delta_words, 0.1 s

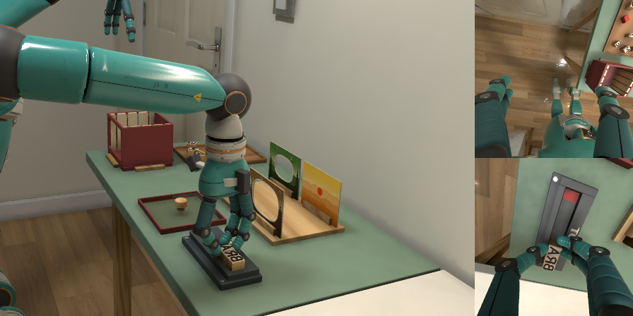R 1 412 771, 3 100 0, 69 -2 73, 14, tips 0 -17 145, 12 13 145, -12 17 147. L -299 184 1486, 0 100 0, 53 0 -85, 126, tips 0 75 145, 12 -74 147, -12 -74 147. Base. Camera 1254, 2 33 94, 100 -6 0

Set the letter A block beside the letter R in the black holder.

R right 0 close 14t500501500i500500500m500498499 L right 0 B500500500
